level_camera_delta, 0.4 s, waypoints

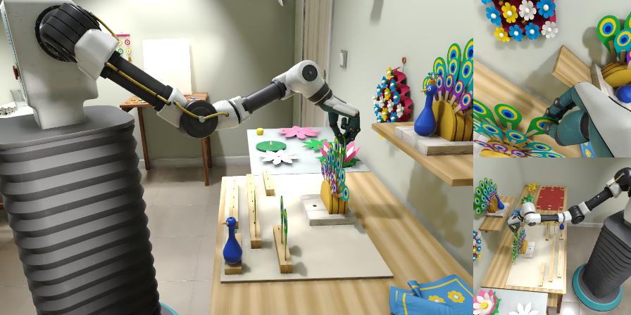R 299 307 937, 10 99 -1, 99 -10 -6, 0, tips 14 39 124, 23 50 125, 6 51 125, -10 43 56, -22 42 51. Base. Camera 1332, -1 35 94, 100 4 0

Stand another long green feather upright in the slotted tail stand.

R500517501t501516494i498493497m499491495r500500500l501500501 B500500500
